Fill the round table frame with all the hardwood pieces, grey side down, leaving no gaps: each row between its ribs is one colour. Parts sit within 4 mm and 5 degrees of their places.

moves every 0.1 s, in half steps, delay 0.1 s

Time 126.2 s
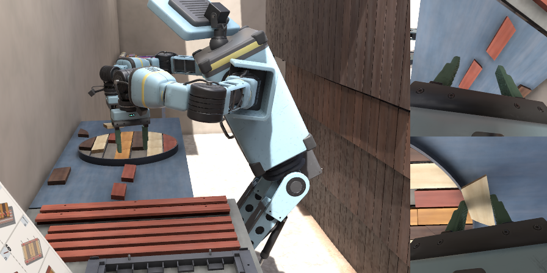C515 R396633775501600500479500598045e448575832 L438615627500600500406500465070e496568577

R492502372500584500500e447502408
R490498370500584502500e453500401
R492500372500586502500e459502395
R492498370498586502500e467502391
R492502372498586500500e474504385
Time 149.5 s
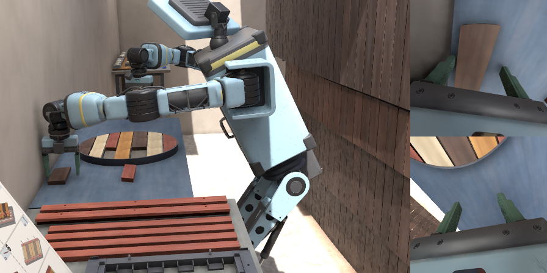C515 R424616792500600500401500517070e471570852 L375643651499600500599501512086e448580627

L500500500500500500460
hold
hold
hold
hold
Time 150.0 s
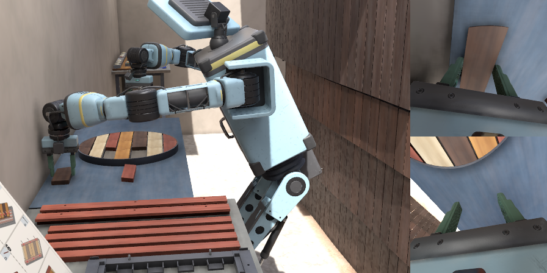C515 R423616792500600500401500517070e471570852 L374643651499600500599501513055e448580627

hold
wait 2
L508490502
L516478501
L514460502500502500500
L512450504500508500500e504468486
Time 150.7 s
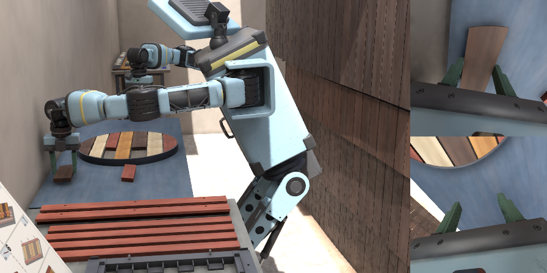C515 R423616792500600500401500517070e471570852 L377640651499600500599501512055e448579624

L516456513500524500500
L525470523500544498500
L537488535500566498500
L545494543500584500500
L552500548500594500500e509494482
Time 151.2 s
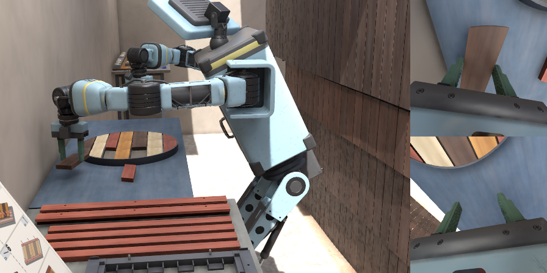C515 R423616792500600500401500517070e471570852 L382631656499600500598501480055e450573620

L556500552500598500500e508492486
L560500552500600500500e506496488
L560500552500600498500e504500492
L560498550500598498500e500500498
L562498552500598500500e500498500
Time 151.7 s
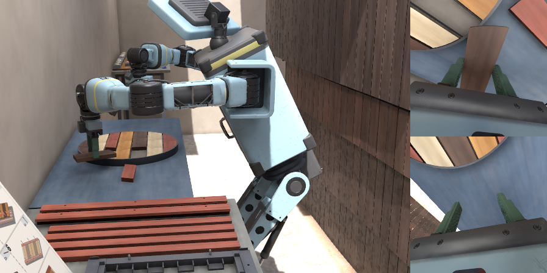C515 R424616792500600500401500517070e471570852 L398631672499600500536501407055e452572616

L562498552500600500500e498498504
L562500552500600500500e496500508
L562502552500600498500e494500512
L564500552500600500500
L564502552498598500500
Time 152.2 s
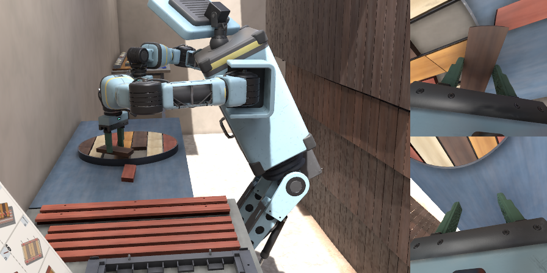C515 R423616792500600500401500517070e471570852 L415631686499600500446500416055e451572617

L562504552498596500500
L556508548500590498500e489502524
L547510539500576498500e491500520
L535508527500554500500e493502518
L521506517500532500500e496502508
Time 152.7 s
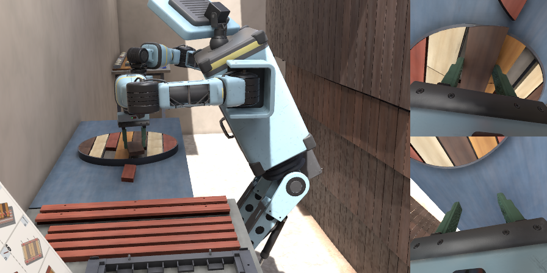C515 R423616792500600500401500517070e471570852 L430633698500600500402500480055e449573624

L508502508502516500500
L502500502
L500500500500500500500
hold
hold
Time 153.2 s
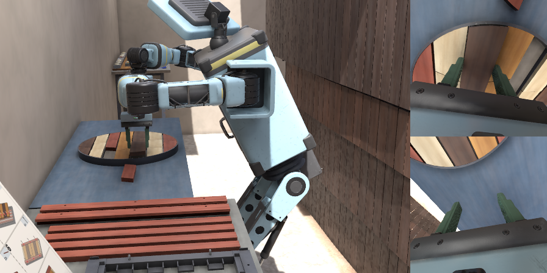C515 R423616791500600500401500517070e471570852 L431634700500600500400500491055e448573625

L498502502504498500500
L498506502506496500500
L500508502
L500510500502500500500
L500508498
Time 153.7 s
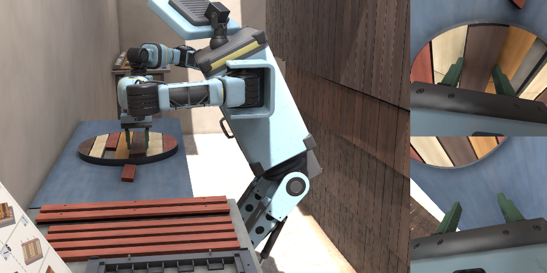C515 R423616791500600500401500517070e471570852 L431635700499600503401500489055e448575624

L500504496500500500500
L500504498494500500500
L500508498490500500500
L500510502492500500500
L500512502
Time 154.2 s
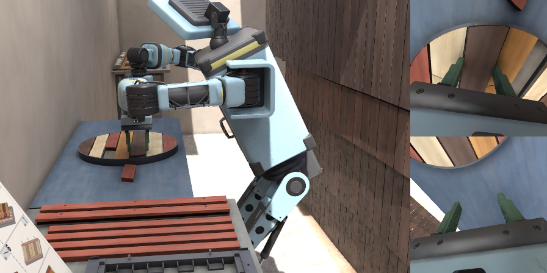C515 R423616792500600500401500517070e471570852 L431637700500600499401499489055e448575625

hold
hold
hold
L500504500500500500510
L500504500500500500506
hold
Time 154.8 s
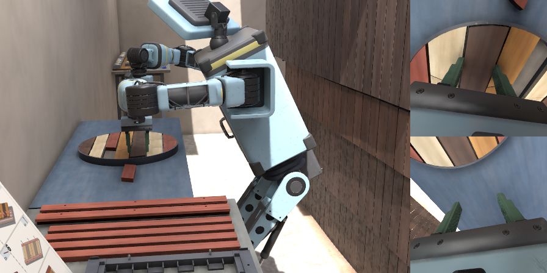C515 R424616792500600500401500517070e471570852 L431638700500600499401500489058e448576626

hold
hold
L500498500
L500492498
L500482496
L500474490500500500493
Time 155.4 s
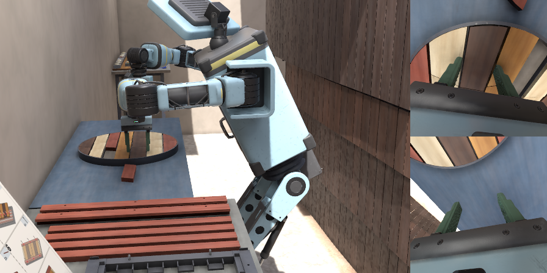C515 R423616792500600500401500517070e471570852 L431637700500600499401500489061e448575626

L499478470
L496486444
L493492416500502500500e536490425
L493496394e549492410
L492504380502504500500e561498406
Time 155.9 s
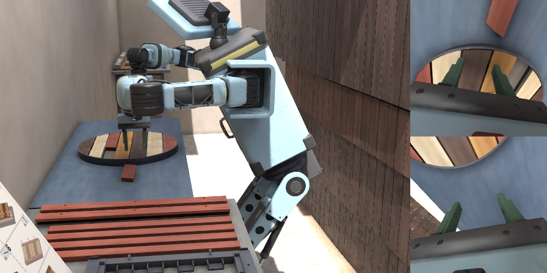C515 R423616792500600500401500517070e471570852 L430633685500600499400499490054e452573616

L494512378
L494520388500502500500
L495528406500502500500
L494526432
L497516458
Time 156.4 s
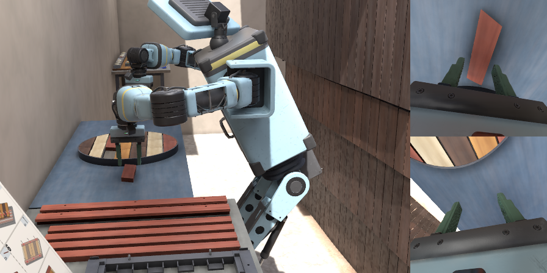C515 R424616791500600500401500517070e471570852 L429637658500600500400500492054e470575593

L499508482
hold
hold
hold
L498510510500502500500
L499518516
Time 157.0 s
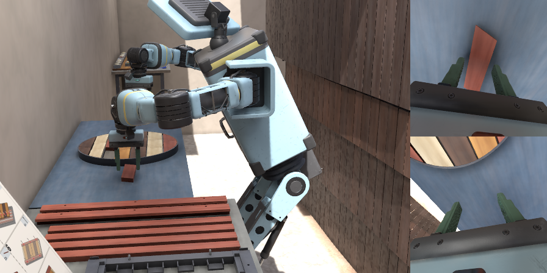C515 R423616792500600500401500517070e471570852 L429639653500600500400500493054e473576590

L498520514
L500514506
hold
hold
L500500500500500500478
